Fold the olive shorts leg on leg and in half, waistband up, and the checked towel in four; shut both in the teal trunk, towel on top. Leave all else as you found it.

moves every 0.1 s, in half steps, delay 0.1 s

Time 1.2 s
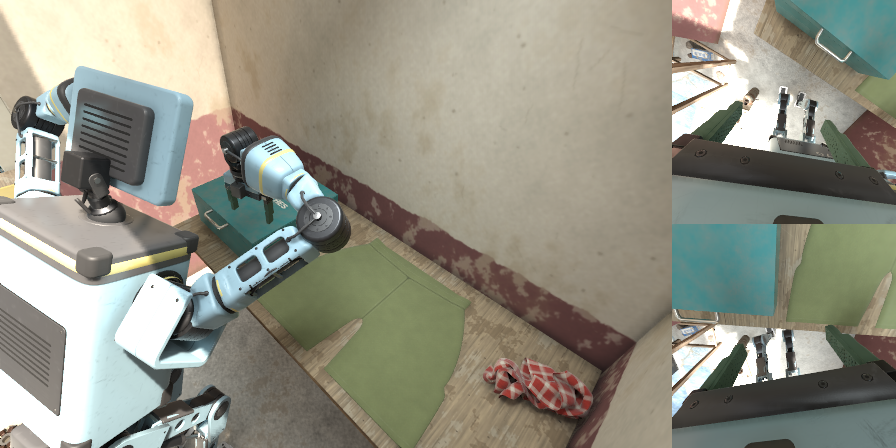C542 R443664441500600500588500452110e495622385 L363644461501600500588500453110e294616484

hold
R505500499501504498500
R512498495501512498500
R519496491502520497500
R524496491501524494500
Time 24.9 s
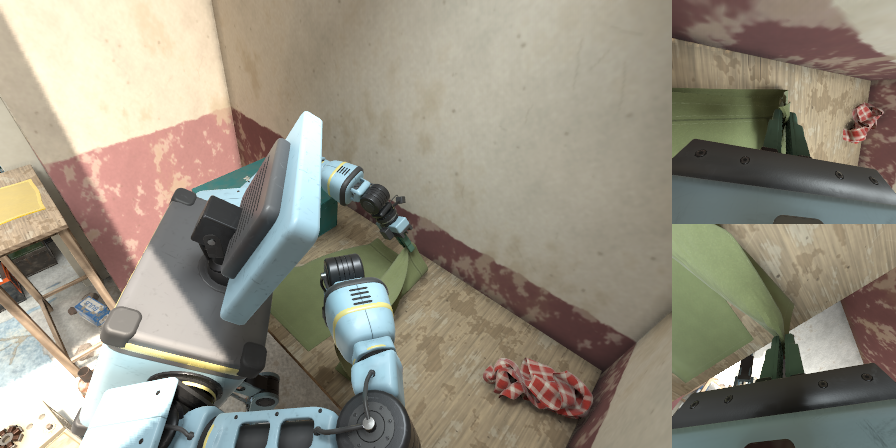C542 R507692362503600492543492410006e515630291 L563708455559578481545448428007e464657502

R524500491 L518500497e516490493 B488507496
R525500489500498500500 L519500495500498500500 B488508495
R524498491 L517500494 B487508495
R526500492500498500500 L517500494501498498500 B487508495
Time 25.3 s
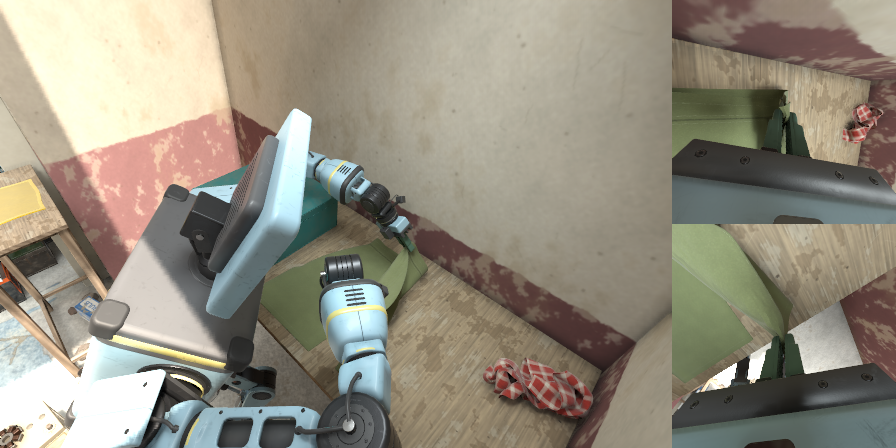C542 R507692362503600492543491410006e509631290 L563707455559578481545448428007e465655503

R527500490e497498489 L519500495 B487508495
R527500490500498500500 L520500493500498500500 B487508495
R527500490 L522500494500498500500 B486508495
R528500489501498498500 L522498494500496500500 B486509495
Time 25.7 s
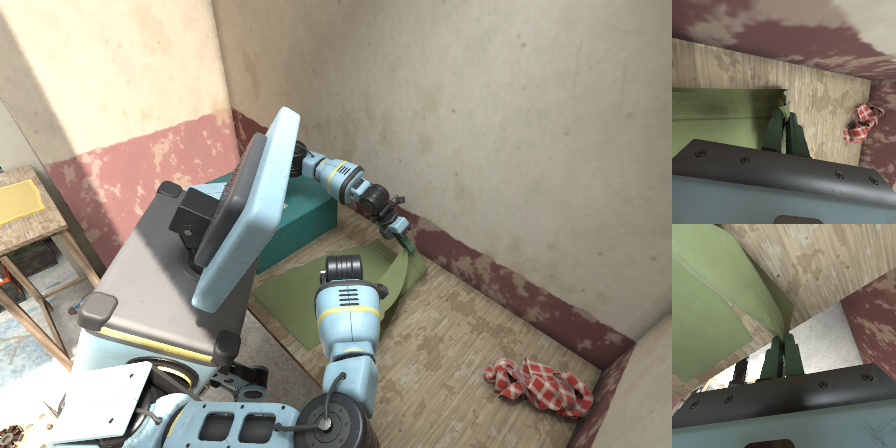C542 R507692363503600492543491410006e502632290 L563708455559578481545448427007e465656504

R528498489 L520500493 B486509495
R528498489500498500500 L522500494500498500500 B486509494
R529500490 L523502493500498500500 B486509494
R529500490498498499500 L520500493 B486509495
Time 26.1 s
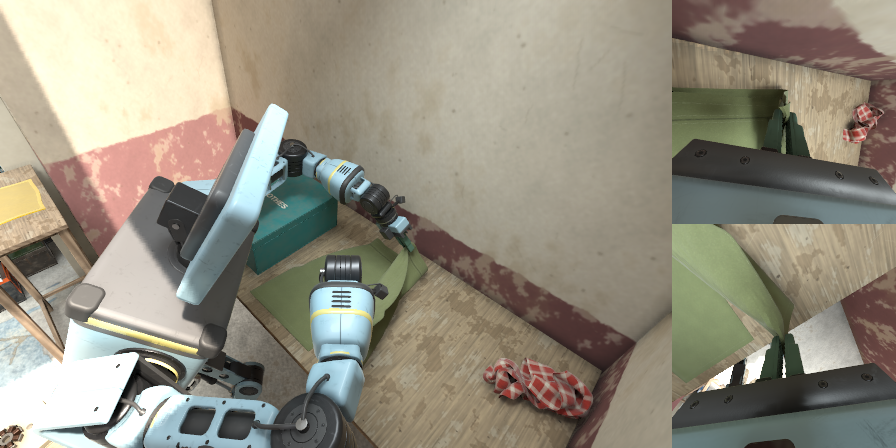C542 R507692362503600492542492410006e494633290 L563707455559578481545448428007e465655504

R529500490498496499500 L522500494500498500500 B485509495
R528500489 L522500494 B485509494
R528500489500498500500 L522500494501496498500e518490485 B485509494
R529500490 L522498494e518494485 B485509494
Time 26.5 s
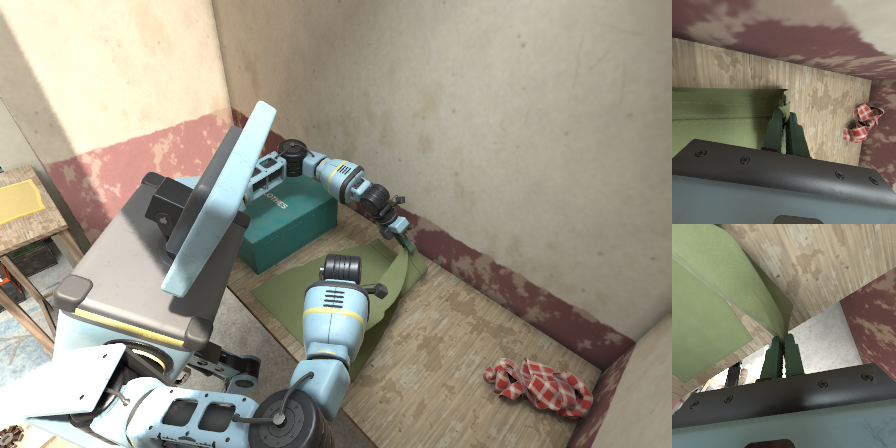C542 R506692362504600491543491410006e487634292 L563708455559579480545448428007e465656504

R530500488500498500500 L523498493500498500500e519496483 B485509495
R530500488 L522502494500498500500e519500483 B485509495
R529498490500498500500 L522500494 B485509494
R528500489500498500500 L520502493500498500500 B485509494
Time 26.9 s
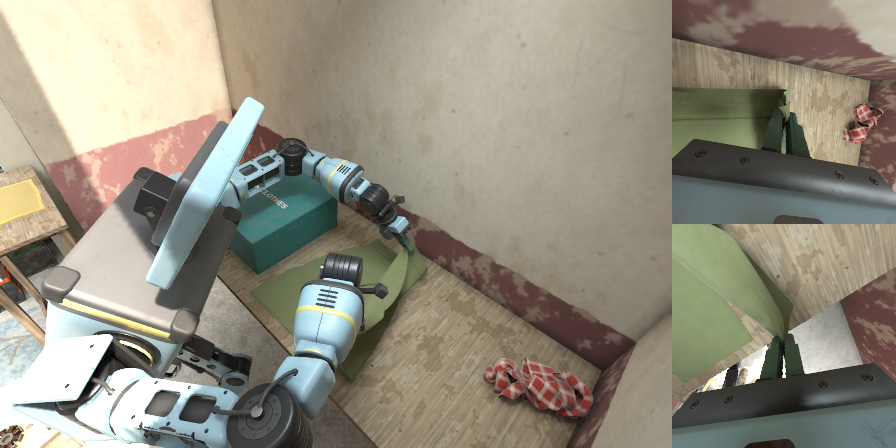C542 R507692362503600492542491410006e479635294 L563707455559578481545448428007e465654504

R529498490501498498500 L523498493500496500500 B486509495
R529500490500498500500 L522500494 B486509495
R529500490500498500500 L522500494500498500500 B486509494
R528500489 L522500494500498500500 B486509494
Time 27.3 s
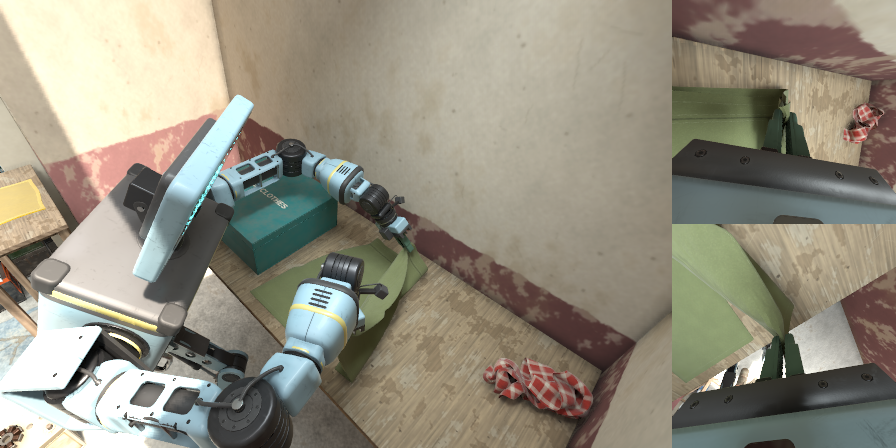C542 R507692362503600492543491410006e472637297 L563708455559578481546448428007e465655503

R528500489500498500500 L520500493500498500500 B486509495
R528500489500496500500 L520500493500498500500 B486508495
R527500490 L519500495501498498500 B486508495
R527500490e500496504 L520500493501498498500 B486508495
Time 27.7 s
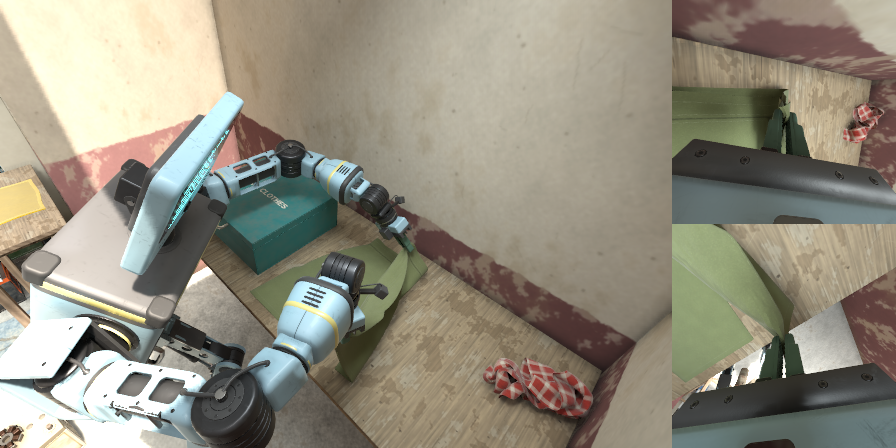C542 R506692362503600492543492410006e465638300 L563707455559578481545448428007e464655503

R526500492498498499500 L519500495500498500500 B487508495
R526498492 L519500495500498500500 B488508495
R525500489500498500500 L519500495500498500500 B488508495
R525500489 L520500493500498500500 B488508495
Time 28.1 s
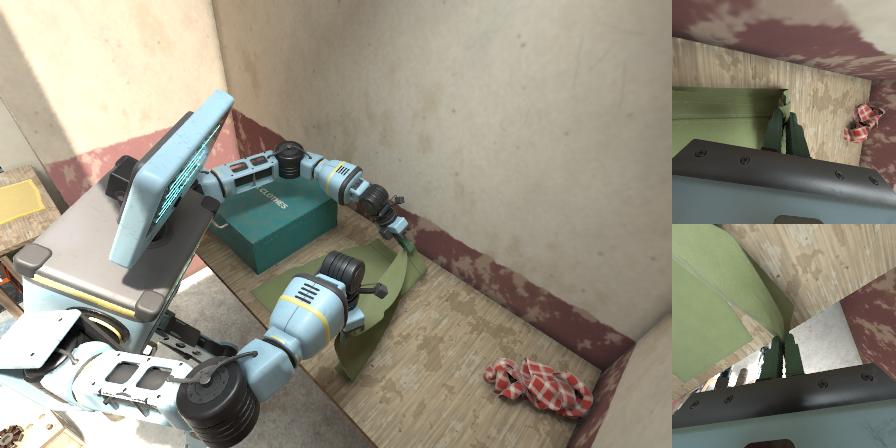C542 R506692362503600492543491410006e459638305 L563708455559578481545448428007e463656502

R524498491500498500500 L517498494500496500500 B488507496
R523498493 L516498496 B488507496
R521500492501498498500 L516500496 B489507496
R521500492 L516502496 B489507496
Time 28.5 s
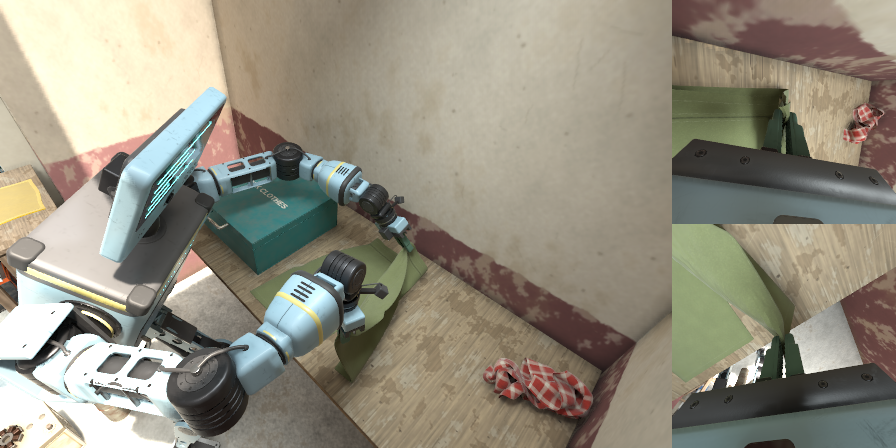C542 R506692362503600492543491410006e453639309 L563707455559578481546448428007e463656500

R521500492500498500500 L516502496501498498500 B490506496
R518500492 L514500496 B490506496
R518500492 L513498494500498500500 B491506497
R517500494498498499500 L514498496 B491505497
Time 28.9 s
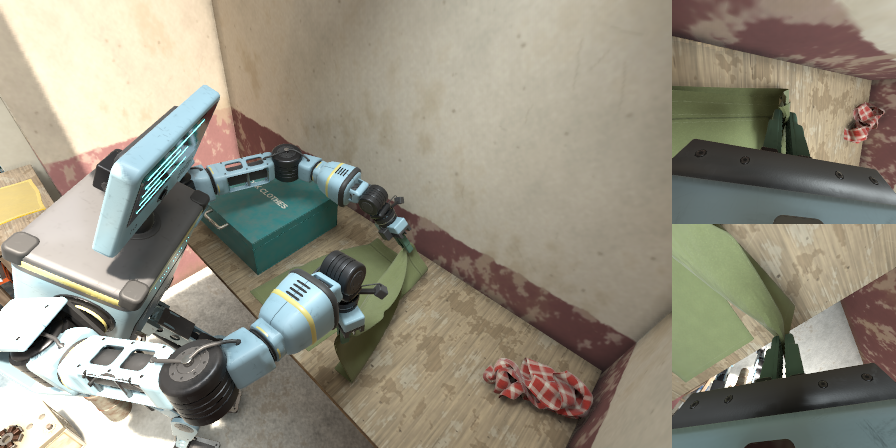C542 R506692362503600492543492410006e449640313 L562708455559578481545448428007e462657499

R516500496 L514500496 B492505497
R516500493 L512500495500498500500 B492505497
R514500492 L511500497e505496487 B493504497
R513500494500498500500 L510500499e505492487 B493504497
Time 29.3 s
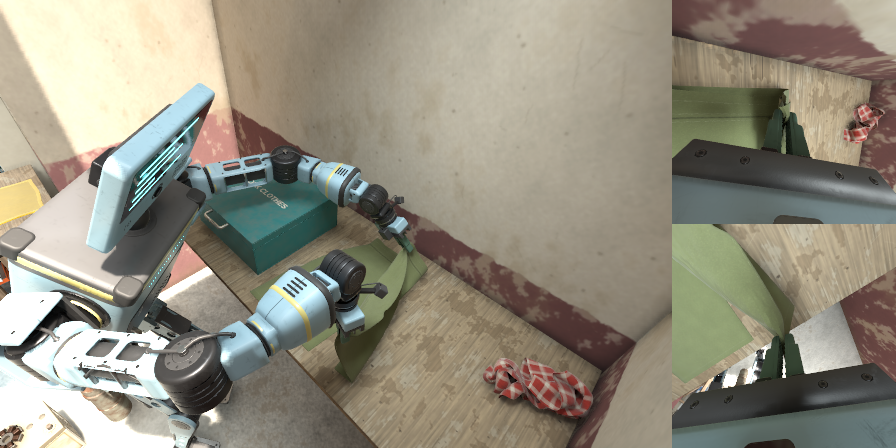C542 R506692363504600492543491410006e445640317 L563707455559579481546448428007e461658497

R512500495 L511498497e505498487 B494504498
R511498497 L508500498 B494504498
R509500496 L507502500500498500500 B495503498
R509500496 L506498497 B495503498
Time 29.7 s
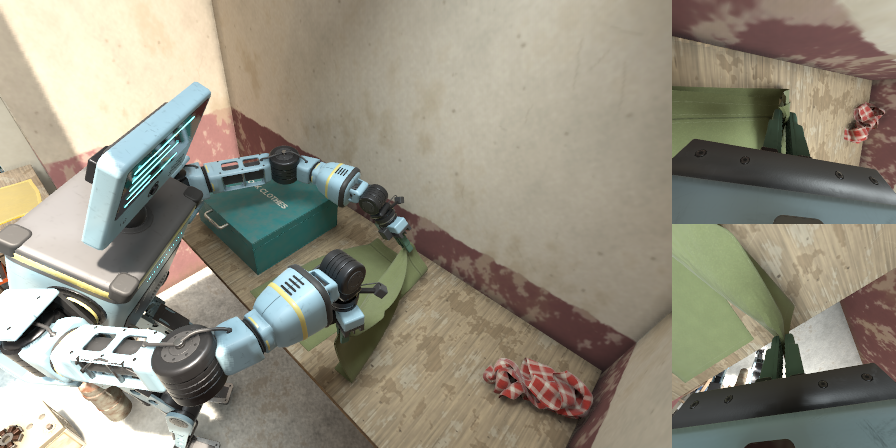C542 R506692363504600492543491410006e443641321 L562708455559578481545448428007e460657496

R508500495 L506500497 B496502498
R506500497 B497502499
R505498499 L504500500 B497502499
R505500499500498500500
